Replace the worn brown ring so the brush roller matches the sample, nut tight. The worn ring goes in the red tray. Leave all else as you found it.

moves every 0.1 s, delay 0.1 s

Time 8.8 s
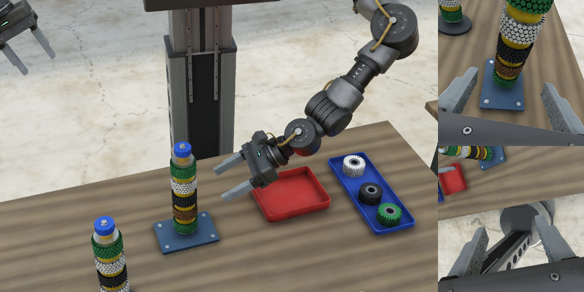C540 R406687537552585494417549474060e338623595 L500746506415550482480500598080e598672552

R545522495504496485500
R547519492504497489500
R547517490504497493500
R547514488503497496500
R548512486503497498500e526557449
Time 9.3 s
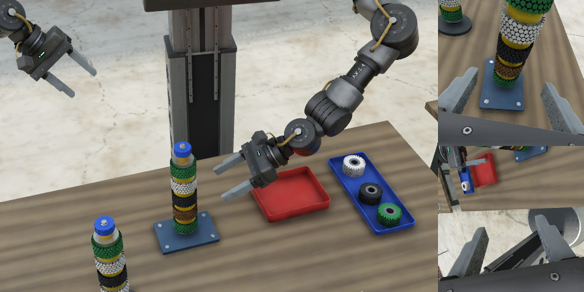C540 R430697533567575503429565473060e342650576 L500746506415550482480500598080e598672552

R547510484502498502500e532540446
R546509482502498505500e537522442
R545507480501498509500e542507439
R544506479500498512500e547493438
R542504477499498515500e552481439
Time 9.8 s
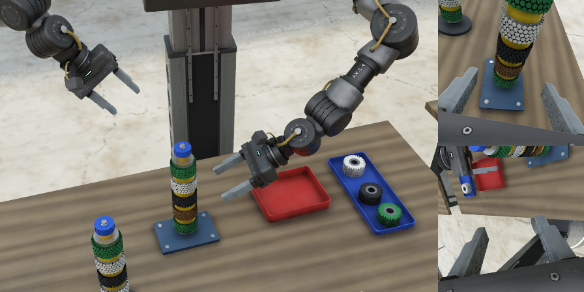C540 R453701523558581508423558472060e362660546 L500746506415550482480500598080e598672552

R539502475498498517500e556469443 L501500500
R535500475497498519500e561463448
R530500476497499519500e562461457
R526499478497499519500e561457465
R522498479496499519500e561454474
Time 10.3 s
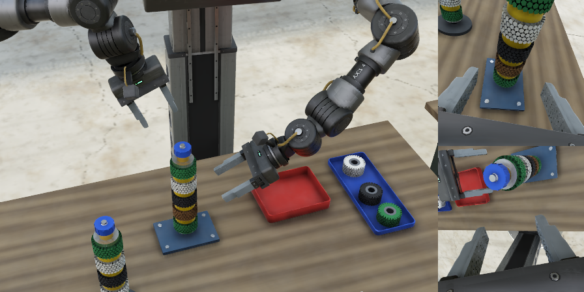C540 R469702512533594507411533468060e386646525 L500746506415550483480500598080e598672552

R519497480496499520500e564451481
R517496480496499519500e563455487
R513496484496500515500e551466494
R508497490497500510500e534479498
R502499495e518490500
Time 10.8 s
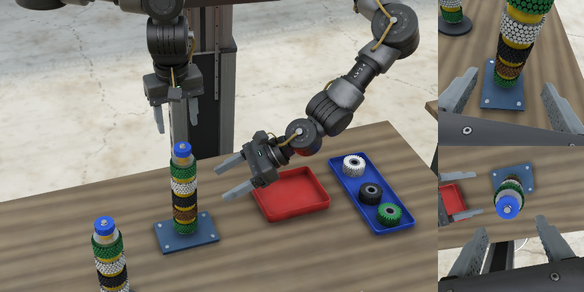C540 R478701502501600500406501466060e420623516 L500746506415550483480500598080e598673552

hold
R499500500500500500500
hold
R501501501500500500492
R502504501500502500500
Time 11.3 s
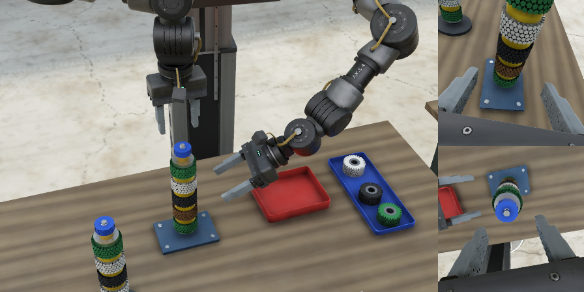C540 R478700501500600500406500466060e421622516 L500746506415550483480500598080e598672552

R502509501500504500500e502499500
R502515500500507500500e505498500
R503520500500508500500e506502499
R503521501500506500500e506503499
R503521501e506501499
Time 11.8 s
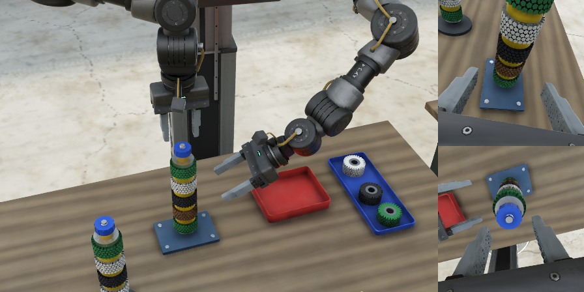C540 R480709502499600500403499476052e424622516 L500746506415550482480500598080e598672552

R501519500500501499500e505499500
R500519500e502505499
R499516500e502507499
R500512500e502506499
Re500505499
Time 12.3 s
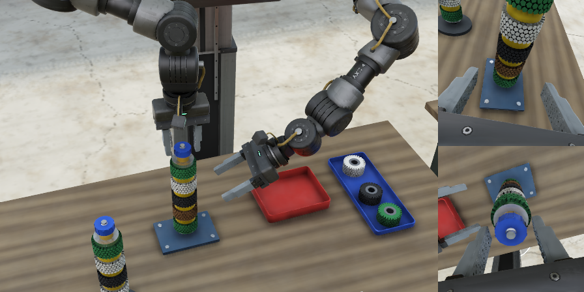C540 R480717502500600500403500477052e426624515 L500746506415550483480500598080e598672552

R500502501
hold
R500500501500500500460
R500499500500500500460
R500500500500500500460
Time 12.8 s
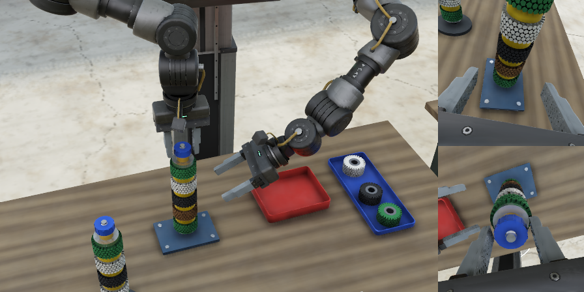C540 R480718502500600500403500477039e425625515 L500746506415550483480500598080e598672552

R501500500500500500464
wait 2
R501500500500478500500
R501500500500456500500e504492501
R501500500500445500500
R501500500500443500500e505488502
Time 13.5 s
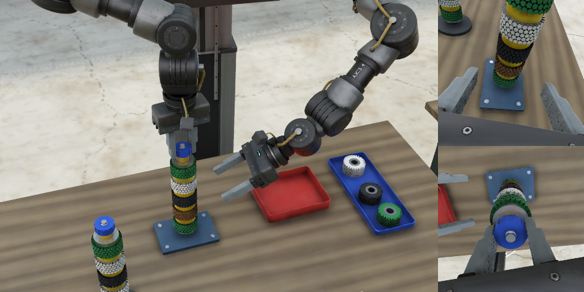C540 R480718502500600500413500451035e426624515 L500746506415550483480500598080e597672552

R501500500500443500500
R501500500500443500500
R502500501500444500500e506487503
R502500501500444499500
R502500501500444499500
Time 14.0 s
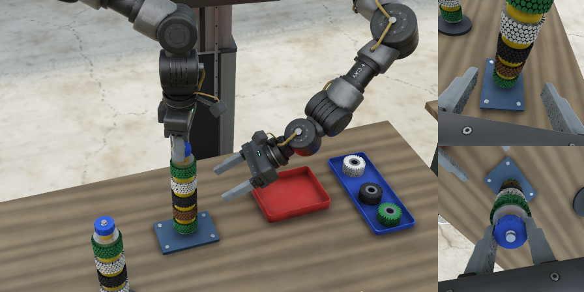C540 R480718501500600500504500400035e429617517 L500746506415550483480500598080e598672552

R502500501500443500500
R502500502500443500500
R502500502500443499500e502496501
R502500502500443500500
R501500502500444500500e498503499
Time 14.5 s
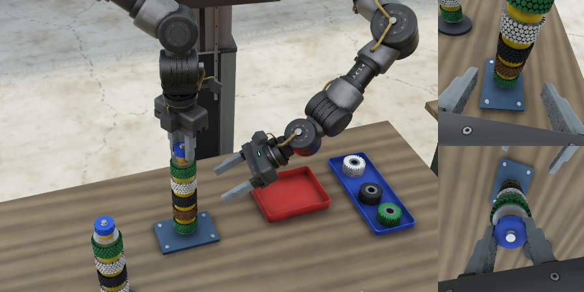C540 R480718501500600500581500441035e431614517 L500746506415550483480500598080e598672552

R501500502501443500500
R501500503501444500500e498503499
R501500503501443500500
R500500503501444500500e499501500
R500500503501444500500
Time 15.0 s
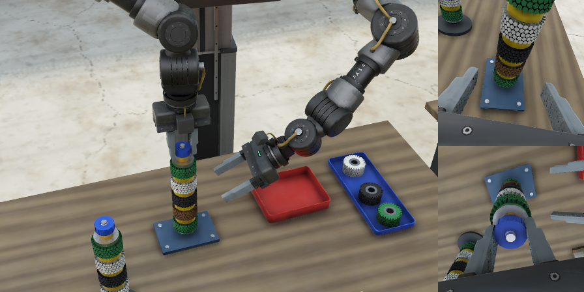C540 R480718501500600499589500546035e431614517 L500746506415550483480500598080e598672552

R500500502501445500500e500500500
R500500502501444500500e499503499
R499500502501443500500
R499499502500444500500e500500500
R499499502500444500500
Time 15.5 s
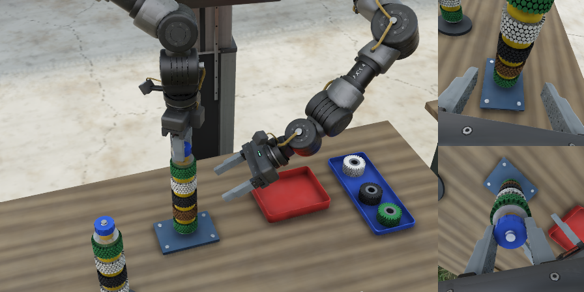C540 R480718501500600500521500598035e431614517 L500746506415550483480500598080e598672552

R499499501500445500500e501497501
R499498501500444501500e500500500
R499498501500444501500
R499497500500444500500
R499497500500444500500
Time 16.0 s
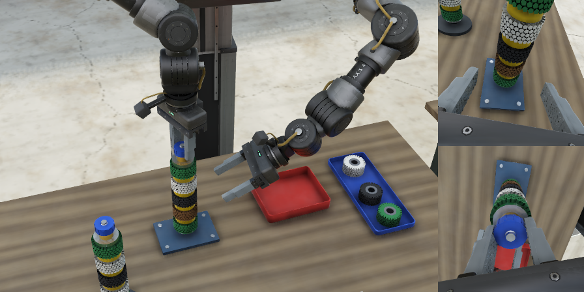C540 R480718502500600500429500571035e431613518 L500746506415550483480500598080e598672552

R500496500500448500500
R500496500500466500500
hold
hold
R500496500500500500500
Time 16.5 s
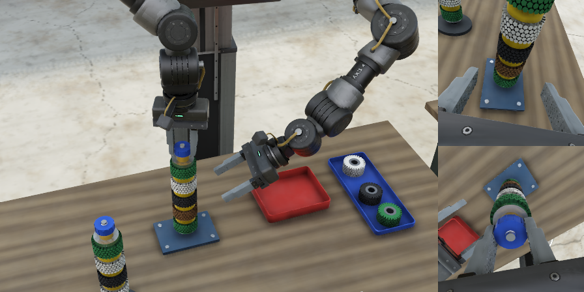C540 R480718502500600500400500508035e433610519 L500746506415550483480500598080e598672552

hold
R500496500500500500512
hold
hold
hold
R500501500500504500500
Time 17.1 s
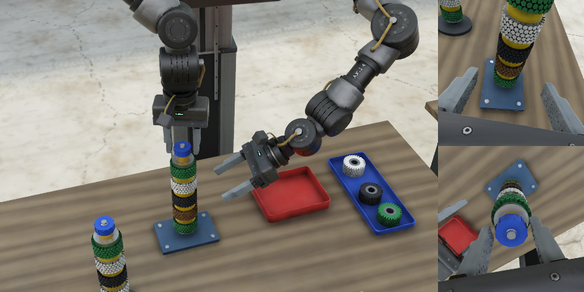C540 R480716502500600500400500508047e433609519 L500746506415550482480500598080e598672552

R500502500500522500500
R500501500500542500500
R500500501500553500500
R500500501500555500500
R499501501500556500500
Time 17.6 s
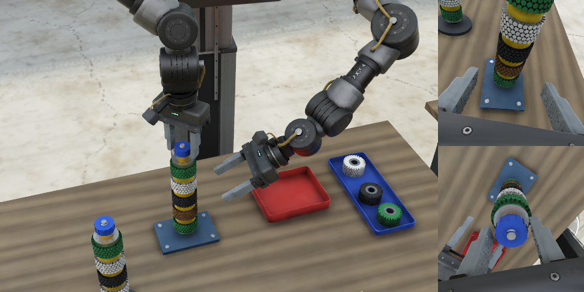C540 R480717502500600500422500562047e430614517 L500746506415550483480500598080e598672552

R500500500500557500500
R500500500501556500500e497508498
R500500500500556500500
R500501500500556500500
R500501501500556500500
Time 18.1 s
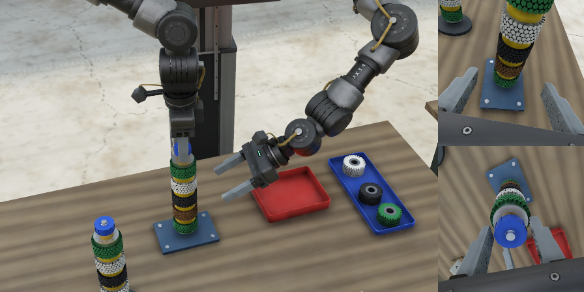C540 R480717502500600500500500600047e428618517 L500746506415550483480500598080e598672552

R500500500500556500500
R500500500500556500500
R500500500500556500500
R500500500500556500500e499507499
R500500500500556501500e502498500
